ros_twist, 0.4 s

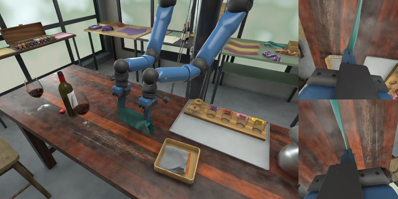R 634 -143 151, 14 1 -99, 99 1 14, 2. L 634 34 152, 14 0 -99, -99 0 -14, 2. Base. Camera 1131 426 724, -64 -49 -59, -60 80 -1

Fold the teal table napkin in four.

right_twist: {linear: {x: 0.000, y: 0.000, z: 0.000}, angular: {x: 0.00, y: 0.00, z: 0.00}}
right_gripper: {position: 0.005}
left_twist: {linear: {x: 0.000, y: 0.000, z: 0.000}, angular: {x: 0.00, y: 0.00, z: 0.00}}
left_gripper: {position: 0.000}
cmd_vel: {linear: {x: 0.000, y: 0.000}, angular: {z: 0.000}}
